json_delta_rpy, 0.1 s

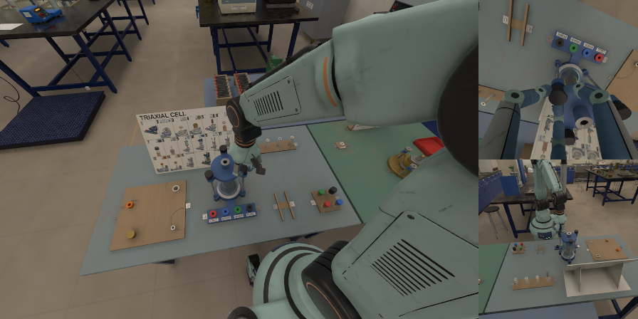R 333 134 232, 0 1 -100, 19 98 1, 23, tips 0 -20 146, 17 8 146, -16 10 146. Base. Camera 41 198 718, 56 -9 -82, -16 -99 0

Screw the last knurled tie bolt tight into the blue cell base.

{"arm": {"rotation": {"roll": 0.0, "pitch": 0.0, "yaw": -12.3}, "grip": 0.06}}
